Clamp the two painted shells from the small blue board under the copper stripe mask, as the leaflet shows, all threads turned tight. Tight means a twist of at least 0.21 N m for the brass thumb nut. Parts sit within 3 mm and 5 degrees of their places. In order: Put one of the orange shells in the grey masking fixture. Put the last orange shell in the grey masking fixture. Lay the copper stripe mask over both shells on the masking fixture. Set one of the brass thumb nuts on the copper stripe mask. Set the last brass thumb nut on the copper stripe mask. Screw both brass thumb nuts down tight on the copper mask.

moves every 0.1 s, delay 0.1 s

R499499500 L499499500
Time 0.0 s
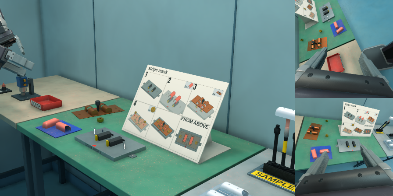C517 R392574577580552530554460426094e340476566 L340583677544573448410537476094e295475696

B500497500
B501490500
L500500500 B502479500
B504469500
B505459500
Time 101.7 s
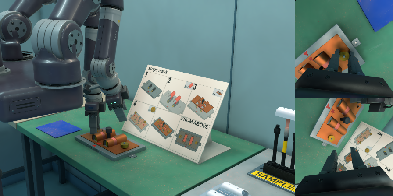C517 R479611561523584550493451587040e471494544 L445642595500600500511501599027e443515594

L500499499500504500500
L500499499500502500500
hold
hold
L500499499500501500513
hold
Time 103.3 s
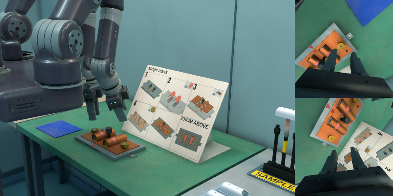C517 R479611561523584550493451587040e471494544 L445625598512599510511489599040e436498590

L495472523517492478500
L495479519512494485500e484499506
L496485514507496491500e489498507
L497492507e493499505
Le497500502
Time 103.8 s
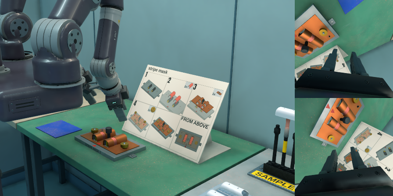C517 R479610561523584550493451587040e471494544 L444612609541584535491466593040e424494592

hold
hold
L500499499
hold
hold
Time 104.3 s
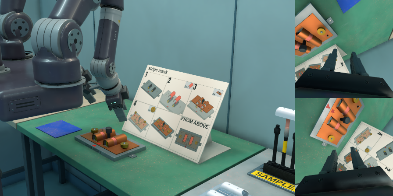C517 R479611561523584550493451587040e471495544 L443611609541584536490465593040e424494592

hold
hold
hold
hold
hold
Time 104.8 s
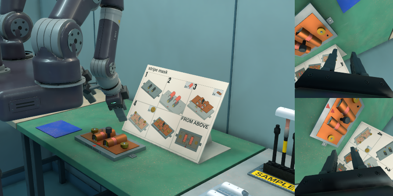C517 R479611561523584549493451587040e471495544 L443611609541584536490465593040e424494592

done
